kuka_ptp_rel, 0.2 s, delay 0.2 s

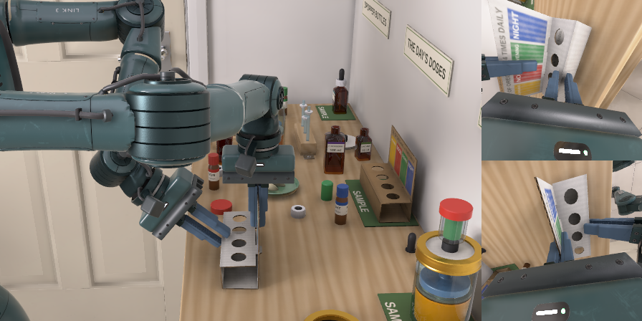R joints 92 21 -104 83 -87 77 -16, 506 -79 79, 0 0 -100, -97 24 0, 1. L joints 91 0 -125 109 25 -75 32, 444 -62 45, 76 -19 -62, -60 14 -78, 13. Torso joints 454. Base. Camera 283 -936 589, 20 89 -42, 97 -22 0

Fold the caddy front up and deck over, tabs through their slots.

R: PTP_REL {A1 -0.34, A2 -0.35, A3 0.30, A4 -0.88, A5 1.19, A6 0.75, A7 -0.72}
R: GRIP(0.0)
L: PTP_REL {A1 -0.05, A2 0.09, A3 0.05, A4 -0.87, A5 0.07, A6 0.80, A7 -0.47}
L: GRIP(12.8)
